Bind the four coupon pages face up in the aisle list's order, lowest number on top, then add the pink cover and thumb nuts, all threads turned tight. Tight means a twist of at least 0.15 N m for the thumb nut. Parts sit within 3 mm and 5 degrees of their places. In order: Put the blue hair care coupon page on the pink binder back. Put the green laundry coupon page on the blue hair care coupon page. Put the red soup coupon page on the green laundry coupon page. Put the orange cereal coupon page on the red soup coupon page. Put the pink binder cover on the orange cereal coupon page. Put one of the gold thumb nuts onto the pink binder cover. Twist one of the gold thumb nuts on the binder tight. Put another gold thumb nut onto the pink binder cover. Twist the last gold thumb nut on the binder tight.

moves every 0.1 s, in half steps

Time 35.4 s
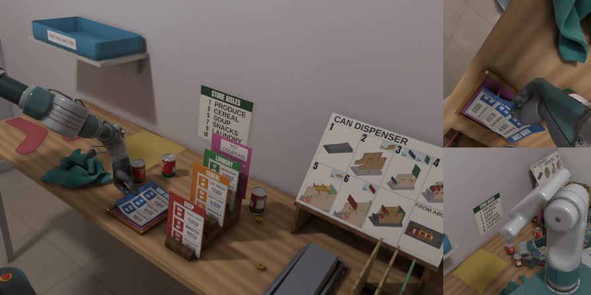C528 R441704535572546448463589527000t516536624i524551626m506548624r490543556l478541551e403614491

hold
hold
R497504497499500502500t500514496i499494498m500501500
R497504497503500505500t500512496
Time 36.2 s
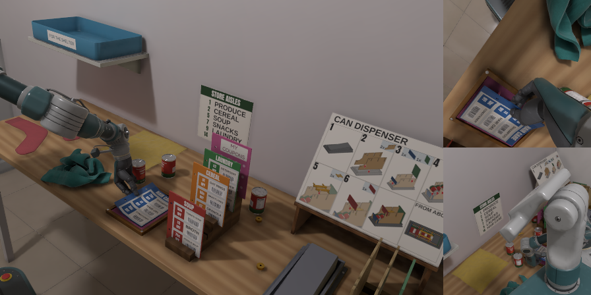C528 R441704535567557452454582533000t515536624i524551626m506551625r490543556l478541551e403612488

R496496501507500511500m500499499l501500501
R496496501506500508500
R496498499503500505500t500507498r500500501
hold
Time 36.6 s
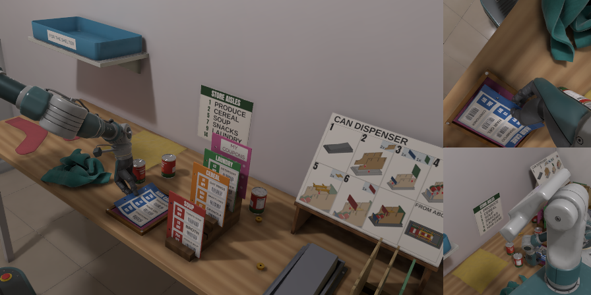C528 R441704535564562454450579536000t515537624i525552626m506552626r490542557l479541552e403611486

Rl500499501
hold
hold
hold
hold
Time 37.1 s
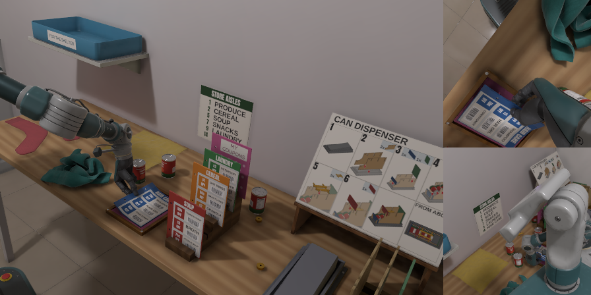C528 R441704535564562454450579536000t515537624i525552626m506552626r490542558l478540553e403611486

hold
R496498499
hold
hold
hold
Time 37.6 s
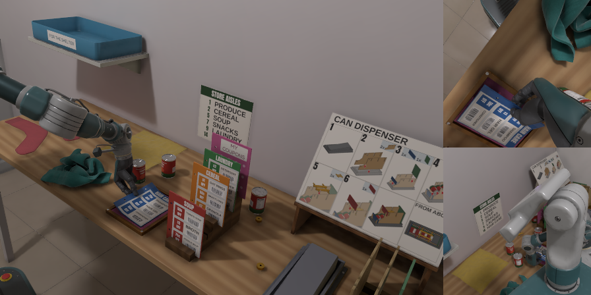C528 R441704535564562454450579536000t515537624i525552626m506552626r490542558l478540553e403611486

R498498499t501504499i499498499m500499499
R501496498t501500500i500501500m500499500
R501492498t500499500m500501500
R501490498502500501500t500498500i500502500m500502500
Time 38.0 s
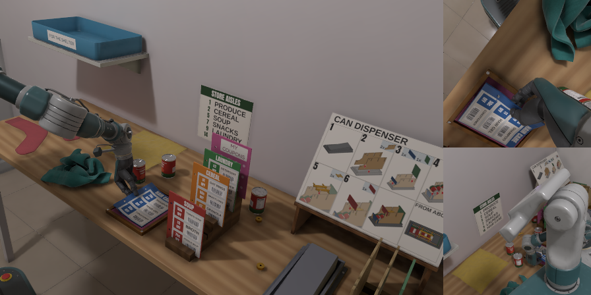C528 R441703534564562454450579536002t516536624i525553626m506553626r490542558l478540553e403611485

R498492501505500506500t499498500i500502500m500503500
R493494504506500508500t500497500i500503500m500503500
R488496507507500511500t500496500i500508500m500507500r500499502l500500502
R485496510511500514500t500498500r500499505l500500503
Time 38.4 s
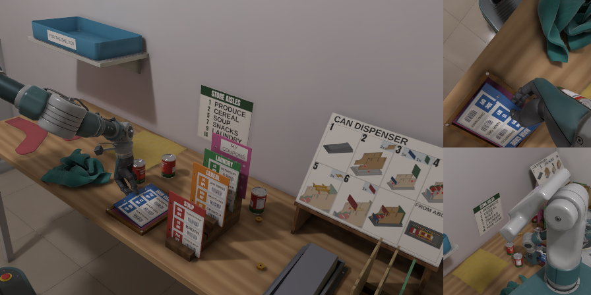C528 R440702535561567457446574539009t515533624i525556626m506557626r490542558l478540553e403610484

R488496507513500519500i499505500m500504500l500500503
R493494502517500522500t500501500r500500504l500500503
R499494498518500524500r500500502
R504492495518500522500i500499499r500500502l500500502
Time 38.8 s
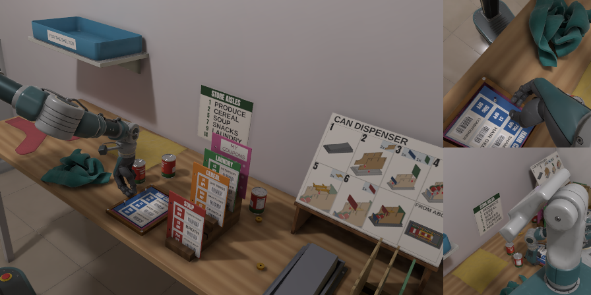C528 R438702536549580465435560546014t515533624i524561626m506561626r490541563l478540557e402609480

R506494495514500517500
R506496495507500511500r500500502
R503498497r500499501
R501498496r500499501l501499501
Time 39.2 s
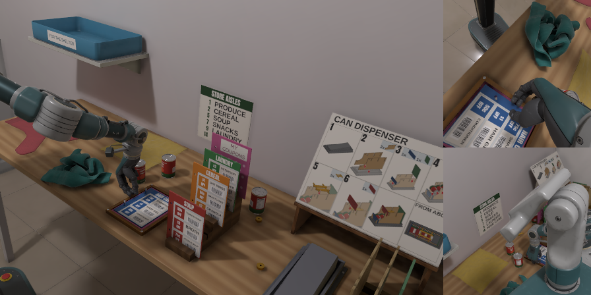C528 R440702536542586471430551550013t515533624i524560625m506561626r490541565l478540558e402609478

R501498496r500499501
R504498495
hold
R501498498
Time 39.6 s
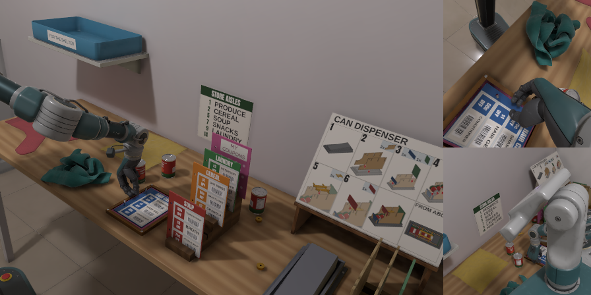C528 R441702535542586471430551550013t515533624i524560625m506561626r490540566l479539559e402609478

R498498499
hold
hold
R498488499493498496500t500495500i500505500m500505499e504492507
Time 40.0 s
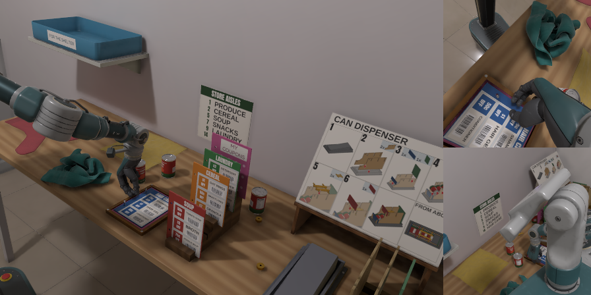C528 R441701534542586470430552550013t515533624i524560625m506561626r490540566l479539559e402609478

R498476499486494490500e507484511
R501460502479492479500m500504500
R506448502478494468500
R515442505486502456500
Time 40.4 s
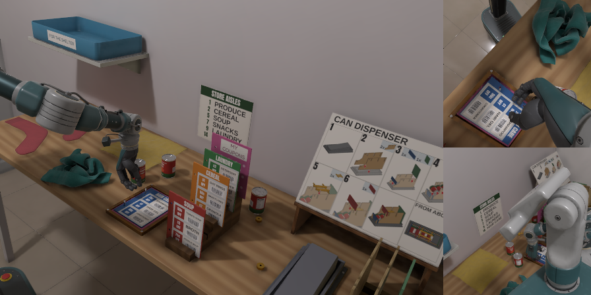C528 R443692534558572461440570539022t515528624i524565625m506566625r490540566l479539559e404605480

R524444505498510445500
R531448507510518438500
R535452510519524435500
R536454513524524432500
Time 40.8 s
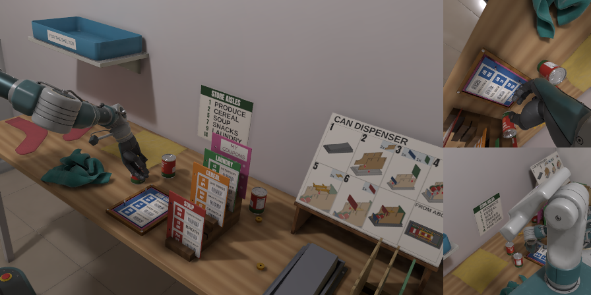C528 R451680536578544456482584551022t515528624i524565625m506566625r490540566l479539559e403602476

R537454515524524432500
R540454514524524432500
R542456513524524432500e500522521
R551464505527522437500e500522521
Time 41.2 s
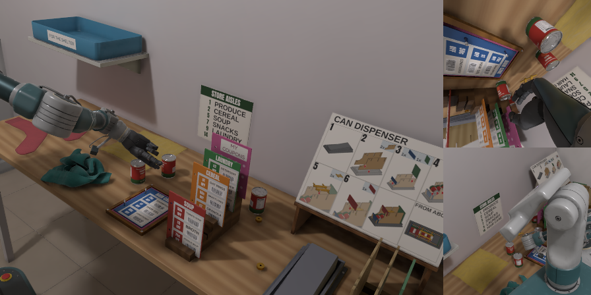C528 R460670538583513446531570565022t515528624i524565625m506566625r490540566l479539559e403606478

R566470495530518442500e497522516
R584484477533512451500e494518505
R597496462537506461500
R600504457536502469500
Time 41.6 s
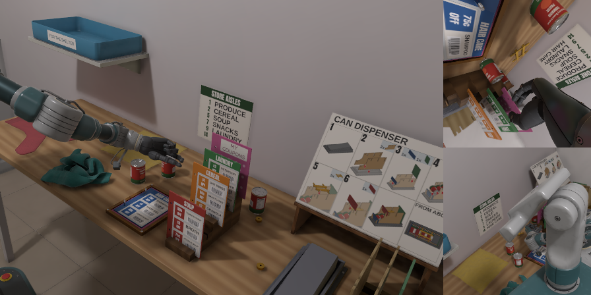C528 R479667532580501440555537575022t515528624i524565625m506566625r490540566l479539559e402610479

R592506458533500474500
R567504470522498482500
R542502479514498488500
R518502489
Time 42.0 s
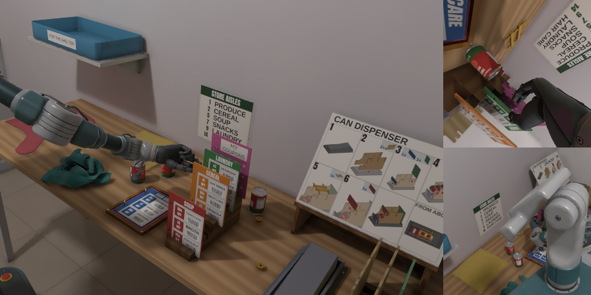C528 R493668526580500441558519579022t515528624i524565625m506566625r490540566l479539559e401613480

R503500497502500499500
hold
R496498499
hold
R504498495
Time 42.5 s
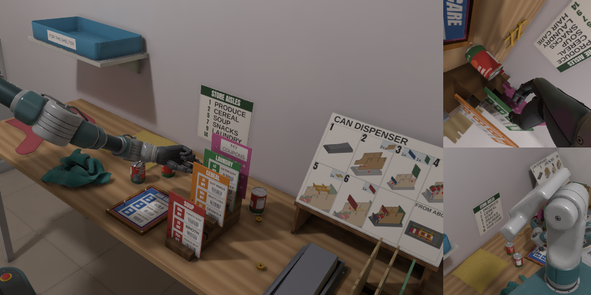C528 R493668526580500441558518579022t515528624i524565625m506566625r490540566l479539559e401614480

R511496493t500503500i500498500m500497500
R519496485t500505500i500496500m500495500
R525496480499498502500t500505500m500495500
R527498479t500504500i500496500m500495500
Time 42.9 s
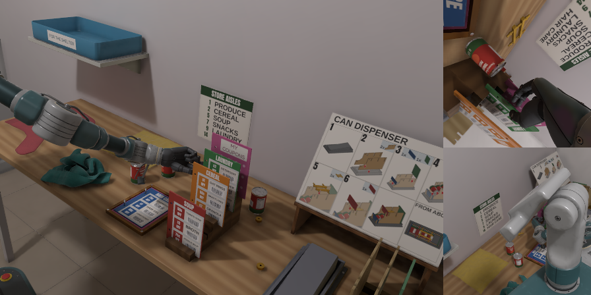C528 R498668523581501441558519579014t515533624i524562625m506561625r490540566l479539559e401613480

R522496482t500504500i500496500m500495500
R514498489498500499500t500504500i500496500m500495500
R506498495t500504500i500496500m500495500
R499498498t500504500i500496500m500494500
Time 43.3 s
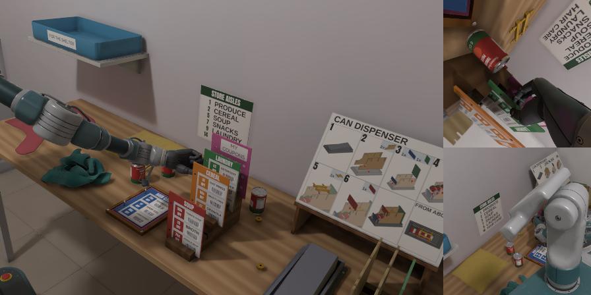C528 R501668521581500441558520579004t515537624i524557625m506555626r490540566l479539559e401613481

Rt500504500i500496500m500495500
Rt500504500
Rt500508497i499497499m500497498r500500499
R495494503t501516493i498493497m499493495r500500497l500500498e505494506
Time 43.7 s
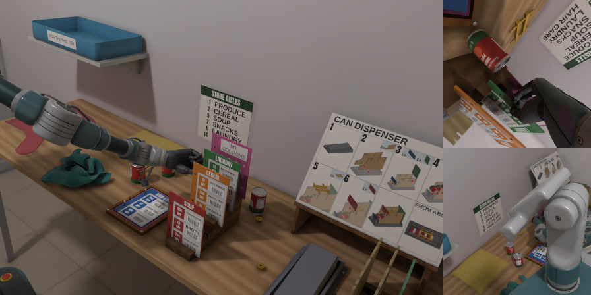C528 R501668520581500441558520579000t515539625i524556626m507552626r490540566l479539559e401613480

R490486505t502523489i497490495m499490493l501500497
R482474511t502521491m499490494r500500497
R472466519i498490496m499490495r500500497l501501498
R455462531r500500497l500500498
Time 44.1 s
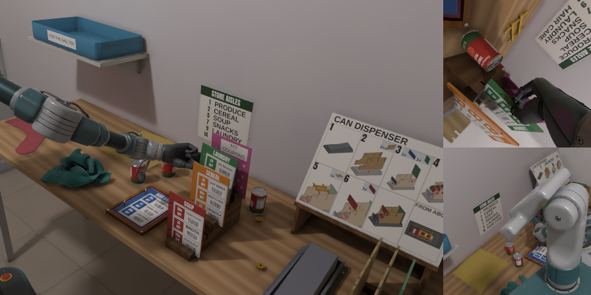C528 R497663524581500441558520579000t516540624i523555625m507552625r490540562l479540556e402610478

R439466542r500500497l500500498
R426476553
R415488560m498489494r500501497l500501498
R410494565e503508524
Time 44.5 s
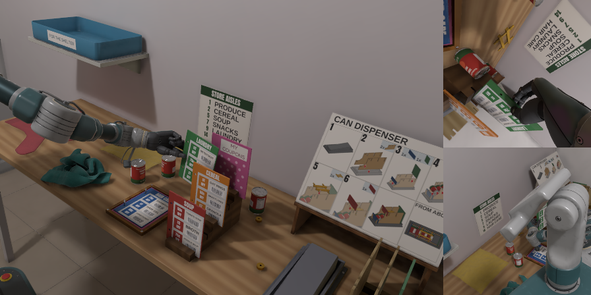C528 R481659535581501441557520580000t515540624i523554625m506552625r490540559l479540553e402610477

R410496565499500502500
R415502554494500507500r500501498l500501498
R422512537485498514500
R433524515471494527500
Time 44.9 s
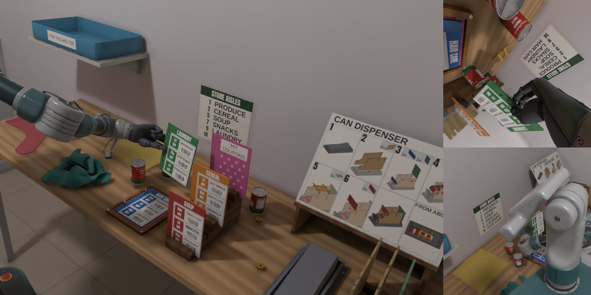C528 R464660546582503443554530579000t515540624i523555625m505552625r490541557l478541551e402612482

R442534497461492539500r499501499
R451542483455492547500
R456546479451490552500e507480498
R457548475451488554500
